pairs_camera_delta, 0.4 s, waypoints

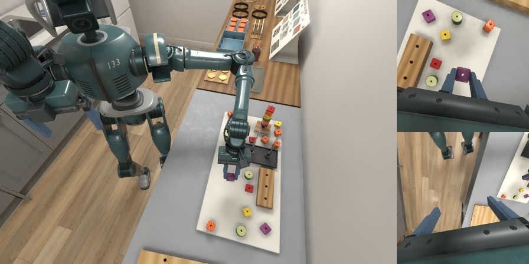R -302 -9 462, 1 58 81, 98 -15 9, 110. L 123 167 733, -3 84 54, -99 -8 8, 31. Base. Camera 1659, -1 -58 -81

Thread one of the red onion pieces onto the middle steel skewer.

R: position x=+0 y=+0 z=+0 | L: position x=+44 y=-91 z=-27 rotation rx=+0.3 ry=+4.6 rz=+6.9 grip=-4 | base forward=+0 left=+0 turn_left=+0.0
